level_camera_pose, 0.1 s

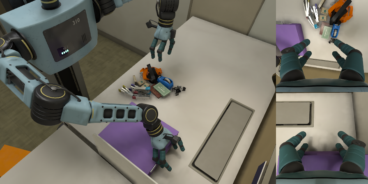R 131 746 297, 48 79 -38, -62 0 -78, 79, tips 19 -48 131, 19 48 131, -19 47 130, -19 -48 131. L 104 567 698, -4 99 -15, 61 14 78, 59, tips 18 37 131, 19 -38 131, -19 -38 131, -19 38 131. Base. Camera 1563, 0 77 64, 100 0 0
R533687324548579462438500422079t500500500i500500500m500500500r500500500 L526642424496599485561514578059t500500500i500500500m500500500r500500500 B500500500

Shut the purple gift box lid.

R531686325548579462438500422080 L526642424496599485561514578060
